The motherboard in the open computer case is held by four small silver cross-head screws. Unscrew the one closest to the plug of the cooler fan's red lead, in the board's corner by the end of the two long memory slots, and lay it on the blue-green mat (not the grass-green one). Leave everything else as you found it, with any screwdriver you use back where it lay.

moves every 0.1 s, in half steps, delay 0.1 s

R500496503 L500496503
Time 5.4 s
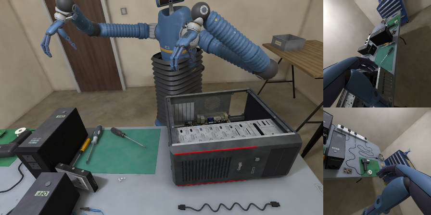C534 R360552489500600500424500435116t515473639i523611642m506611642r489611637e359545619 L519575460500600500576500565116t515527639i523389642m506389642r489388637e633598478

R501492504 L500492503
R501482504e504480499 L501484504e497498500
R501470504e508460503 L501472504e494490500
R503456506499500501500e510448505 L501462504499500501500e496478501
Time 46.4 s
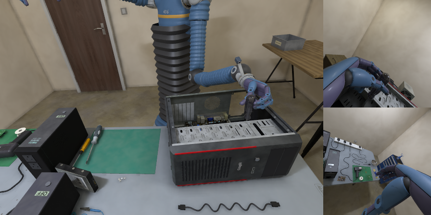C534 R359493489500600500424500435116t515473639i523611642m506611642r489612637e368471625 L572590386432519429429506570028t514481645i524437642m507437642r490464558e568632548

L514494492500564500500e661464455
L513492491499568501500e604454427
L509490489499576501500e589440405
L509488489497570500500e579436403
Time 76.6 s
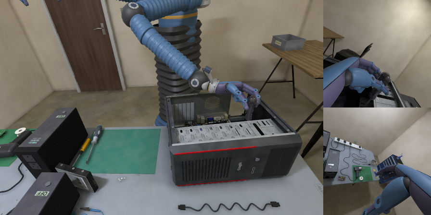C534 R359493489500600500424500435116t515473639i523611642m506611642r489612637e368472625 L572592385531525408405507469028t515481645i524437642m506438641r490464558e462516500

L499496501500492500500e513476482
L499496501500484500500e521466475
L496496498500462500500e548436446
L490494495500444500500
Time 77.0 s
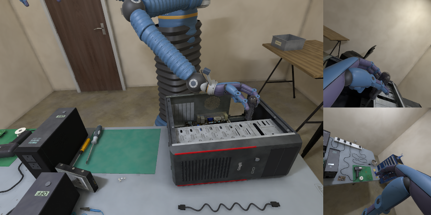C534 R359492490500600500424500435116t515473639i523611642m506611642r489612637e368471625 L572591385545524414411507456028t515481645i524437642m506438641r490464558e467507494

L493502496501448501500
L497496497500464503500
L499496501500482503500
hold
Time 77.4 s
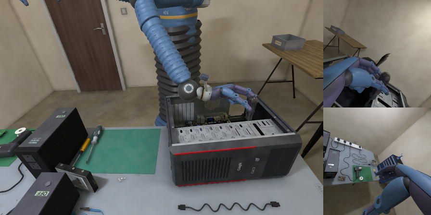C534 R360493489500600500424500435116t515473639i523611642m506611642r489612637e368472625 L572592385567525430426507433028t515481645i524437642m506438641r490464558e478498484

hold
hold
hold
hold
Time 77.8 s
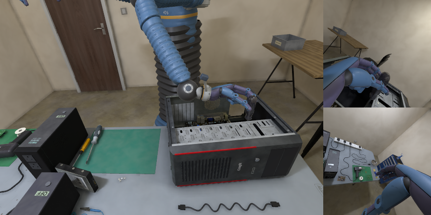C534 R359493490500600500424500435116t515473639i523611642m506611642r489612637e368472625 L572592385567525430426507433028t515481645i524437642m506438641r490464558e478498484

hold
hold
hold
hold
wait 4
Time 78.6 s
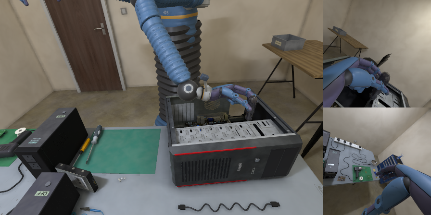C534 R359493489500600500424500435116t515473639i523611642m506611642r489612637e368472625 L572592385567525430426506433028t515481645i524437642m506438641r490464558e478498484

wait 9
Lt500480500i498513495
hold
hold
hold
Lt500477499i498514495m500512495
hold
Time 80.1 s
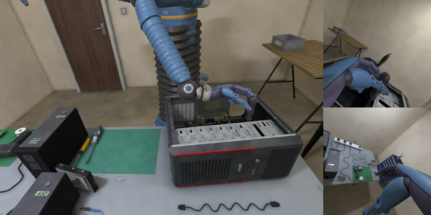C534 R359493489500600500424500435116t515473639i523611642m506611642r489612637e368472625 L572592385567525430426506433028t515481645i524437642m507438641r490464558e478498484

hold
hold
hold
Lt500479500i498513495m499511495
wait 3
L501492501
L500488500
L499484499e506500495
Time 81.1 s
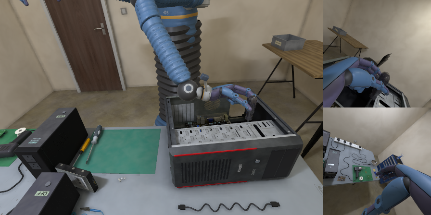C534 R359493489500600500424500435116t515473639i523611642m506611642r489612637e368472625 L572591385566525430426506433028t514481645i524437642m506438641r490464558e478498484

L499482499t502478500m500512495e504500496
L500484500e507500493
L501486501e506502495
L500488503499500499500t503476499i497514495m499513494e504504496
